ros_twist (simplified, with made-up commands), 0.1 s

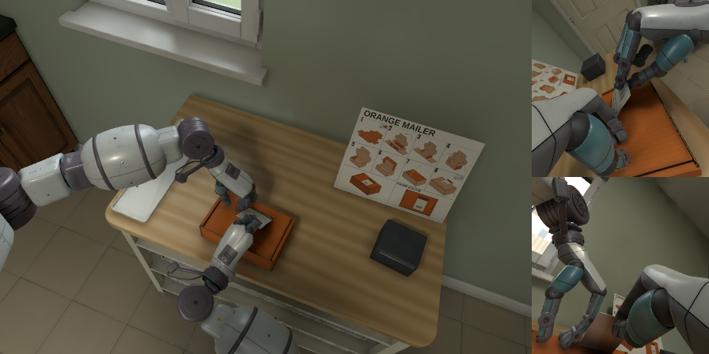R 645 -17 967, 85 -13 -52, 47 -29 84, 0, tips 21 48 153, 25 63 155, 9 56 78. L 708 62 915, 0 6 -100, -6 100 6, 15, tips 21 -40 154, 30 -75 154, 5 -75 154. Base. Camera 224 -156 1823, 55 15 -82, 34 -94 6

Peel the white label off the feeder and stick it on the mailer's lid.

right_twist: {linear: {x: 0.016, y: 0.001, z: 0.012}, angular: {x: 0.00, y: -0.07, z: 0.00}}
right_gripper: {position: 0.000}
right_thumb: {thumb_x: 0.000, thumb_y: 0.000, thumb_z: 0.000}
right_index: {index_x: 0.000, index_y: 0.000, index_z: 0.000}
right_middle: {middle_x: 0.000, middle_y: 0.000, middle_z: 0.000}
left_twist: {linear: {x: 0.000, y: 0.000, z: 0.000}, angular: {x: 0.00, y: 0.00, z: 0.00}}
left_gripper: {position: 0.018}
left_thumb: {thumb_x: 0.000, thumb_y: 0.000, thumb_z: 0.000}
left_index: {index_x: 0.000, index_y: 0.000, index_z: 0.000}
left_middle: {middle_x: 0.000, middle_y: 0.000, middle_z: 0.000}
cmd_vel: {linear: {x: 0.000, y: 0.000}, angular: {z: 0.00}}
